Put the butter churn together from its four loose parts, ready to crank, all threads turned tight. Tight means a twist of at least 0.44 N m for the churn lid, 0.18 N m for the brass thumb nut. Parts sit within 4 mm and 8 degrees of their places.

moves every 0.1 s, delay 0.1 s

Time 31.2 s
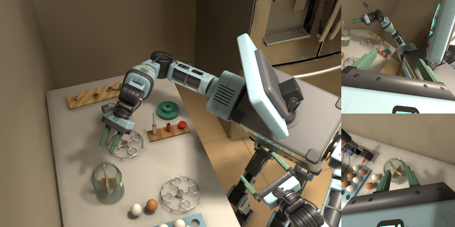C548 R434793469456566439419501559040e484782571 L563756422453507588581465547110e622822384

R502516556
R505517557501499499505e529537530
R508517556
R511518556501500500506
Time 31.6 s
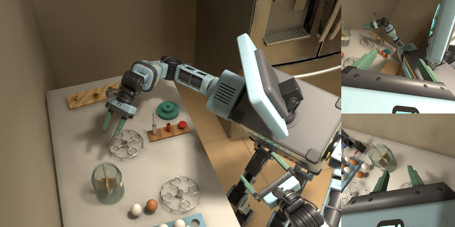C548 R435799494457566439419501558051e495799586 L563756422452507588581465547110e622822384

R515518554
R518518553501500500505
R523518551
R527518549501500499506
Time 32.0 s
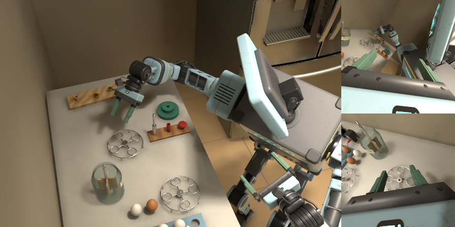C548 R441807519457567439419501558062e511815595 L563756422453507588581465547110e622822384

R530518548e545523511
R533518546501500500506
R537518543501500500500
R539518540501500499505
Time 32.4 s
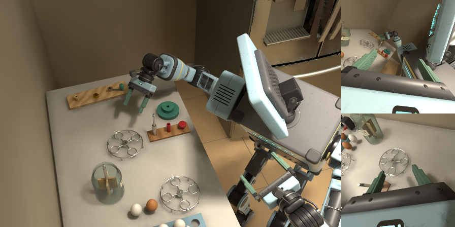C548 R454816540457567440419500558074e531827600 L563756422453507588581465547110e622822384

R542517537
R545516535501499499505
R547516533
R546516530501500500503
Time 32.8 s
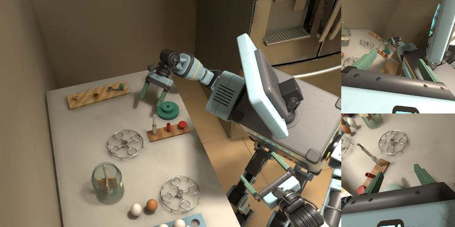C548 R473823557458568440419500558084e554836599 L563756422453507588581465547110e622822384

R542514525
R536511519e545494493
R526508513e535491496
R516505509
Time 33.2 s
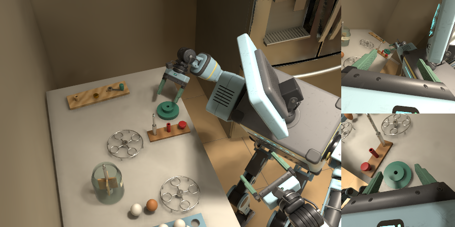C548 R491829568458569441419500558087e576838594 L563756422453507588581465547110e622821384

R507502504
hold
hold
hold
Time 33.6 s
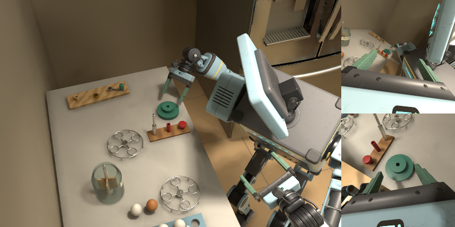C548 R496830570458569441418500558087e581837593 L563756422453507588581465547110e622822384

hold
R498503497
R496507494
R493512490
R491516486500500500491
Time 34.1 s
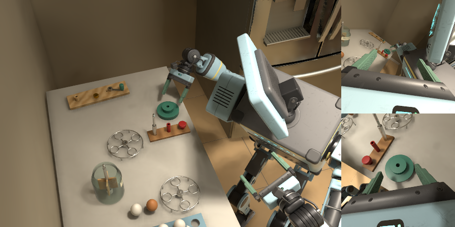C548 R495832569458569441418500558087e580838593 L563756422452507588581465547110e622822384

R491516486
R492514488500500500492
R495510492
R497505495
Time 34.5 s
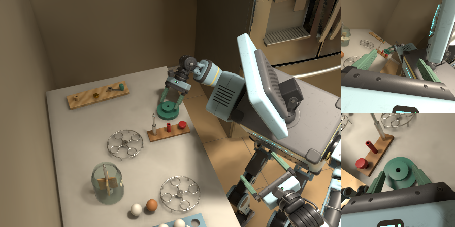C548 R491839563458569441418500558072e579842590 L563756422452507588581465547110e622821384

R499502498
hold
hold
R500500500500500500460
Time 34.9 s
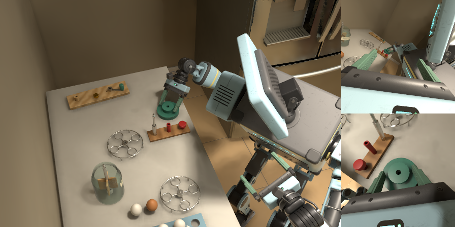C548 R490840562458569441418500558072e579843589 L563756422452507588581465547110e622821384

R500500500500500500460
R500500500500500500460
R500500500500500500460
R500500500500500500490
R500500500500500500490
R500500500500500500490
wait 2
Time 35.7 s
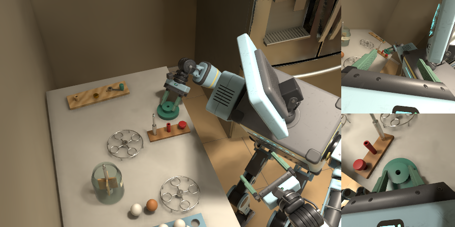C548 R490840562458569441418500558053e579843589 L563756422452507588581465547110e622822384

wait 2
R500496500
R499491500
R494484498
R489476496
R481468492500499500500e467485520
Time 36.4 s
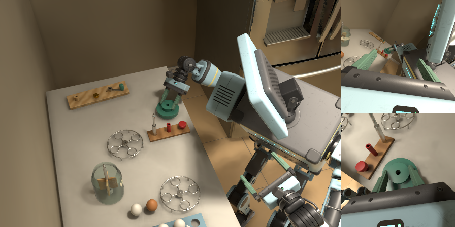C548 R489836562458569441418500558053e577841592 L563756422453507588581465547110e622822384

R473462489e456480523
R467459485e449474523
R463459482500500500500e445471519
R462460479500499500500
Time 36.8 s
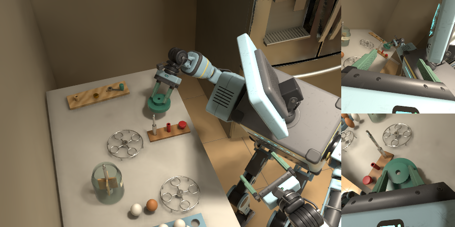C548 R478820557459569441418500557053e559832601 L563756422452507588581465547110e622822384

R462461477
R463462474
R464464471500499501500
R465467467
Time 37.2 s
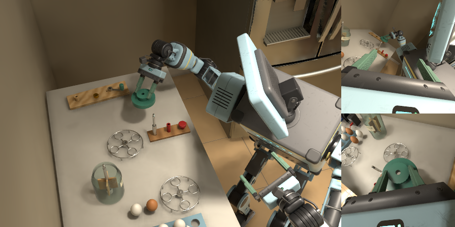C548 R461803547460569440417500556053e534818605 L563756422452507588581465547110e622821384

R466469463500499500500
R469474458
R471478455
R475483451499499501500
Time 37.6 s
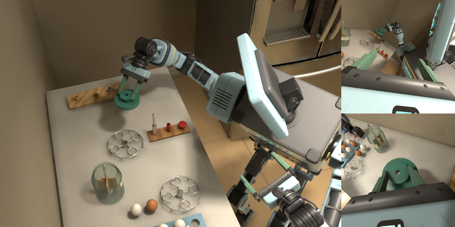C548 R447790530461570440416500555053e512804599 L563756422452507588581465547110e622821384

R478488448
R482494446500499501500
R486499446500499500500
R490502451
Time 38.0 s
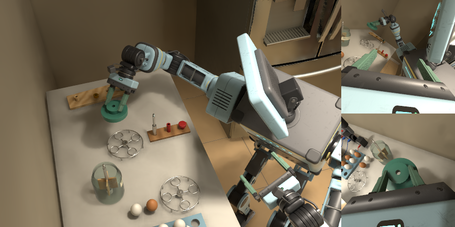C548 R437784507461569439415500553053e497793588 L563756422452507588581465547110e622821384

R493504459
R496504471500499501500
R498503483
R500501493
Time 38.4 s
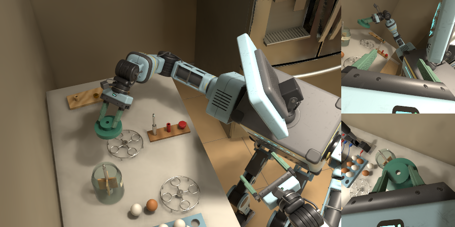C548 R434785489462569439415500552053e489787579 L563756422452507588581465547110e622821384

R501500498
hold
hold
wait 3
R500500496
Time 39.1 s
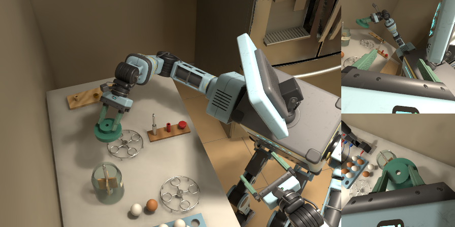C548 R434786487462569439415499552053e488786578 L563756422452507588581465547110e622821384

R499500490
R499500482
R499501475
R499501468499500500500
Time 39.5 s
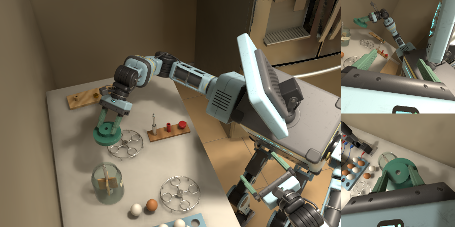C548 R433786481462569438415500552053e487785576 L563756422452507588581465547110e622821384

R498501465
R499501464
R499501464e487492473
R499501465
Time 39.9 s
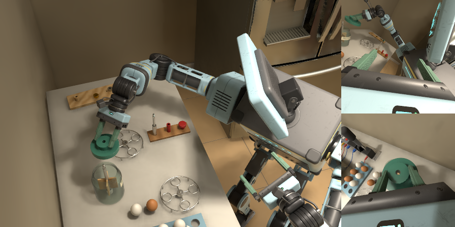C548 R433786466462569438415500552053e482780567 L563756422453507588581465547110e622821384

R498502468
R499503476
R500507485
R500509492
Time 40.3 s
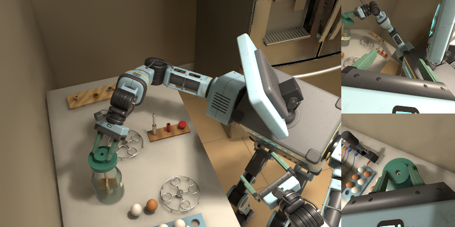C548 R433788453462569438415500552053e478777556 L563756422453507588581465547110e622821384

R500510498
R500509500
R500506500
hold
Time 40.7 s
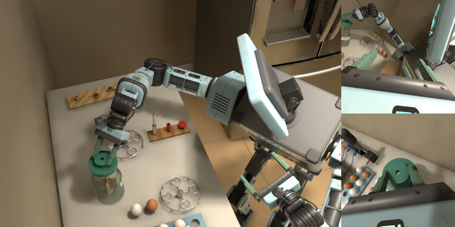C548 R432792452462569438415500552053e478778555 L563756422453507588581465547110e622821384

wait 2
R500501501
R500503501
R500505500
R500506499
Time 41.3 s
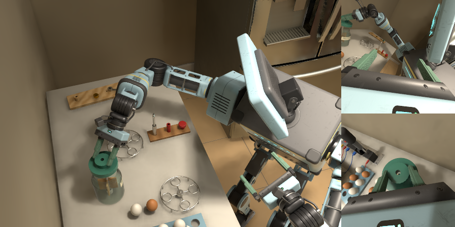C548 R432793452462569438415500552053e478778556 L563756422452507588581465547110e622821384

R500506500
R500506500
R500505500
R500505500
